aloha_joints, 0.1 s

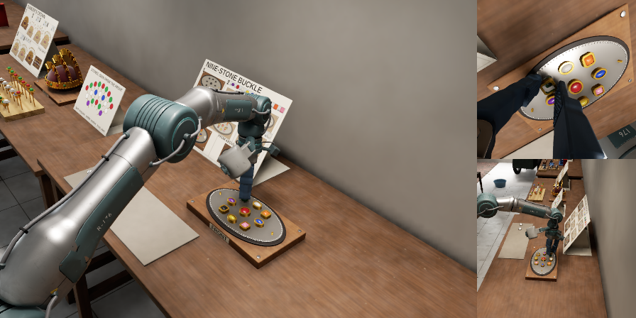R joints -5 60 51 -5 78 -116, 730 43 67, -15 -10 -98, -83 -53 18, 28. Torso joints 158. Base. Camera -77 -452 785, 71 46 -54, 58 -81 7
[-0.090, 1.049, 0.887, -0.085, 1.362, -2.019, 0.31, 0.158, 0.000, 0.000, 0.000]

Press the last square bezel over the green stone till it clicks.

[-0.089, 1.050, 0.887, -0.085, 1.361, -2.020, 0.15, 0.158, 0.000, 0.000, 0.000]
